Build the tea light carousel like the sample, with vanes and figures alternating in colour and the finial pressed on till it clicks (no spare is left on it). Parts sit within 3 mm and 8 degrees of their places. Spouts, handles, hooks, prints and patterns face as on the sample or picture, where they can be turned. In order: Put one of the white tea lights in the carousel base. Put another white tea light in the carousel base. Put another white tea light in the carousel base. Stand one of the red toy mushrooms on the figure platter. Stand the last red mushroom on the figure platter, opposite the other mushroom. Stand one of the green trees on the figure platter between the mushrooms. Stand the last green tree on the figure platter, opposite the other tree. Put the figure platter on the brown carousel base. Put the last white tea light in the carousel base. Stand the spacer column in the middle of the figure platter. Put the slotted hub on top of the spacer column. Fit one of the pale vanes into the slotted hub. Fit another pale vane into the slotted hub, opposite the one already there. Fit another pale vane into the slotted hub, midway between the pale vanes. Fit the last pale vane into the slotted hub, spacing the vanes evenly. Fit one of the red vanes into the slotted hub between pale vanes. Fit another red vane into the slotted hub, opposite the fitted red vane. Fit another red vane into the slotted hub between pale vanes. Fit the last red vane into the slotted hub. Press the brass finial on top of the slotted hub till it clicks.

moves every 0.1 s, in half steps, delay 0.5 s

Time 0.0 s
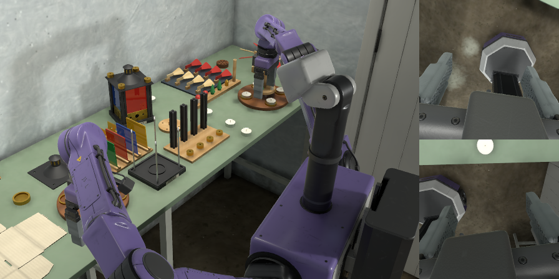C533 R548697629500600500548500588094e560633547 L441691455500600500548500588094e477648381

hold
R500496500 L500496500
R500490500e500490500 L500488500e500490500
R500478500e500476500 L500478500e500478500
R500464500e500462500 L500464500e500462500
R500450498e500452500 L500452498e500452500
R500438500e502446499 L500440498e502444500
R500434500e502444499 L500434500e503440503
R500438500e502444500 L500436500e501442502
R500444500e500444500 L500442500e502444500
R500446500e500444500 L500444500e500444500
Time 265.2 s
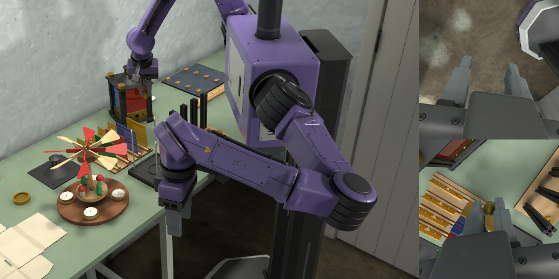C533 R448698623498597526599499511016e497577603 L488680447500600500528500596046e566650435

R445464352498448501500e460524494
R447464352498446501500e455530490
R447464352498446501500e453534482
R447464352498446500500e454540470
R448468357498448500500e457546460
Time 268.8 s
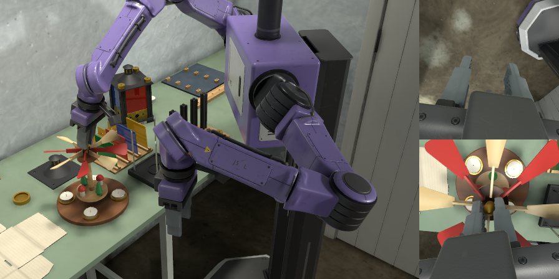C533 R417693539477597510539500592016e472600595 L488680448500600500528500596046e566650435

hold
R498502500500500500500
R498502500500500498500
R498500500
hold
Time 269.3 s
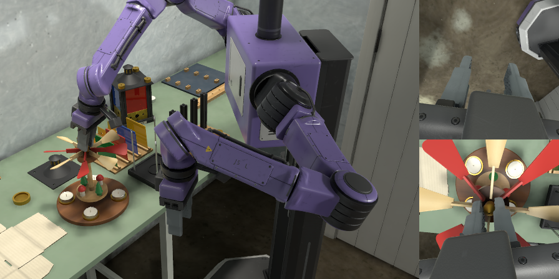C533 R417694539476597509539501592016e472601594 L488680448500600500528500596046e566650435

hold
hold
hold
hold
R500500500500500500514
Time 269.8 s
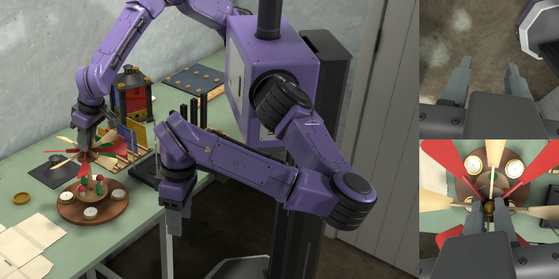C533 R417695539477597510539500592016e472601594 L488680448500600500528500596046e566650435

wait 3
R501496502
R500486502
R501472502
R505456505
R517444513
R541440533
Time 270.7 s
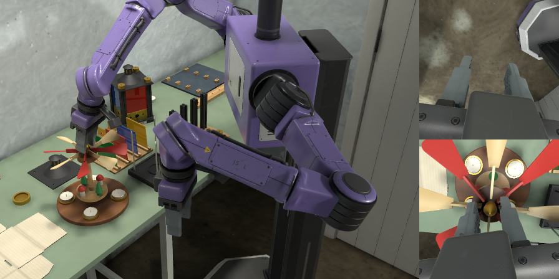C533 R417695539477597510539500592030e472601594 L488680448500600500528500596046e566650435

R569440553500500498530e544426555
R595444574e558416573
R608452586e568416581
R607460583e571426578
R593468573e565442568
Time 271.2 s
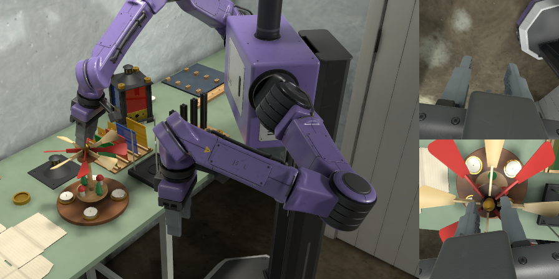C533 R418689540477597510539500592030e474597596 L487680448500600500528500596046e566650435

R569478555e551462552
R546486537e534478536
R524494519e518490519
Re506496508
R503500503
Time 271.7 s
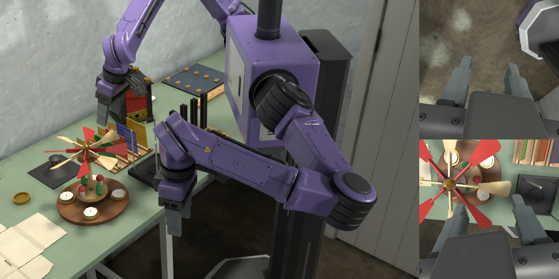C533 R435678553477597509539500592060e485581610 L488680448500600500528500596046e566650435

hold
hold
hold
hold
hold
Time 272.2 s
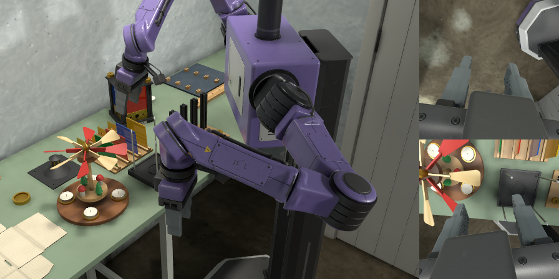C533 R444675561477597510539500592060e492576617 L488680448500600500528500596046e566650435

hold
hold
hold
hold
hold
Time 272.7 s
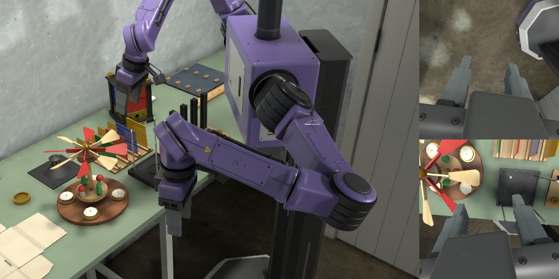C533 R444675561478597510539500592060e492576617 L488680448500600500528500596046e566650435

hold
hold
hold
hold
hold
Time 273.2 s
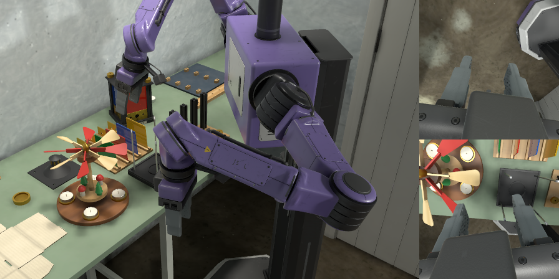C533 R444675561478597510539500592060e492576617 L488680448500600500528500596046e566650435

done
